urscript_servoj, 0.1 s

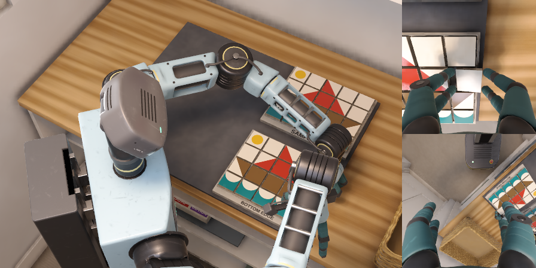R joints -28 135 56 115 -48 89 146, 372 -175 335, 0 0 -100, 0 100 0, 112, tips 19 -66 131, 19 66 131, -19 66 131, -19 -66 131. L joints 86 13 -104 69 -88 75 10, 529 45 41, -1 1 -100, 70 -72 -1, 48, tips 18 32 130, 19 -32 131, -19 -32 131, -19 32 131. Torso joints 695. Base. Camera 76 -668 1509, 10 54 -83, 97 -24 -4
servoj([-0.4837, 2.3489, 0.9759, 2.0015, -0.8301, 1.5487, 2.5423]) # right
rq_move(0) # right
set_thumb([0.019, -0.066, 0.131]) # right
set_index([0.019, 0.066, 0.131]) # right
set_middle([-0.019, 0.066, 0.131]) # right
set_ring([-0.019, -0.066, 0.131]) # right
servoj([1.5033, 0.2269, -1.8135, 1.2000, -1.5376, 1.3172, 0.1747]) # left
rq_move(146) # left
set_thumb([0.018, 0.032, 0.130]) # left
set_index([0.019, -0.032, 0.131]) # left
set_middle([-0.019, -0.032, 0.131]) # left
set_ring([-0.019, 0.032, 0.131]) # left
set_torso([0.695])
set_base([0.000, 0.000, 0.0000])

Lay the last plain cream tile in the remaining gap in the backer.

servoj([1.4979, 0.1476, -1.8153, 1.0755, -1.4981, 1.4052, 0.1242]) # left
rq_move(142) # left
set_index([0.019, -0.033, 0.131]) # left
set_middle([-0.019, -0.033, 0.131]) # left
set_ring([-0.019, 0.033, 0.131]) # left
set_base([0.000, 0.000, 0.0001])
